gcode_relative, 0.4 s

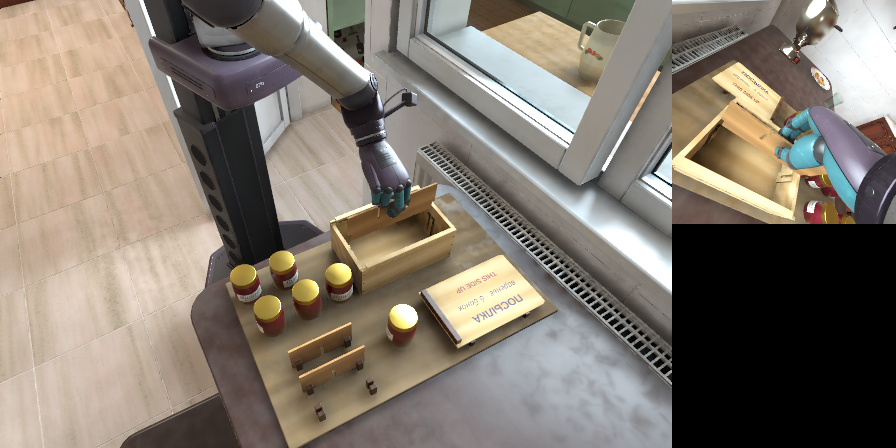R 450 19 159, 6 -5 -100, 94 -34 7, 0, tips 15 40 124, 23 54 125, 7 54 126, -9 38 59, -20 38 54. Base. Camera 792 -482 817, -46 46 -76, 74 68 -4

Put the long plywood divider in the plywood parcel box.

G91 G1 X-0.2 Y-0.8 Z-9.3 A-0.5 B0.1 C0.0 S0.3
